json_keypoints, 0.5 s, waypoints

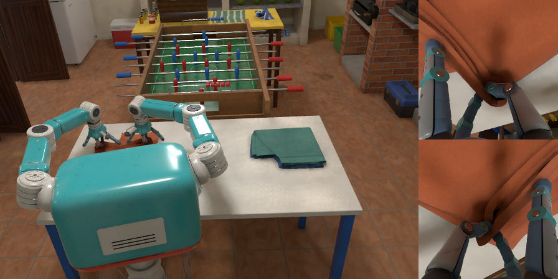R 608 -73 49, 19 -3 -98, 97 -17 20, 2, tips 0 -2 121, 84 0 118, 0 14 122, -79 0 120. L 652 134 37, 19 -4 -98, -96 18 -19, 1, tips 0 2 120, 84 0 118, 0 -12 122, -84 0 118. Base. Camera -931 -96 1055, 81 -15 -56, -21 -98 -5
{"right": {"points": [585.0, -68.9, 167.1, 597.6, -70.9, 47.3, 619.0, -74.7, 51.6], "thumb": [0.0, -2.0, 120.8], "index": [83.9, 0.0, 118.2], "middle": [0.0, 13.6, 121.5], "ring": [-79.5, 0.0, 120.1]}, "left": {"points": [629.4, 139.1, 154.9, 641.9, 136.4, 35.1, 662.1, 132.6, 39.2], "thumb": [0.0, 2.0, 120.3], "index": [84.0, 0.0, 118.2], "middle": [0.0, -12.4, 122.0], "ring": [-84.1, 0.0, 118.1]}, "base": [0.0, 0.0, 0.000]}

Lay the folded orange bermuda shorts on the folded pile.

{"right": {"points": [576.7, -68.6, 168.6, 568.2, -66.6, 42.2, 645.4, -80.7, 62.8], "thumb": [0.0, -37.3, 123.1], "index": [93.9, 0.0, 110.1], "middle": [0.0, 37.9, 123.3], "ring": [-97.0, 0.0, 107.9]}, "left": {"points": [622.1, 138.9, 155.9, 611.9, 141.2, 29.5, 689.9, 126.4, 49.5], "thumb": [0.0, 37.2, 123.3], "index": [94.8, 0.0, 109.5], "middle": [0.0, -37.3, 123.1], "ring": [-92.2, 0.0, 111.7]}, "base": [-0.1, 0.0, 0.000]}
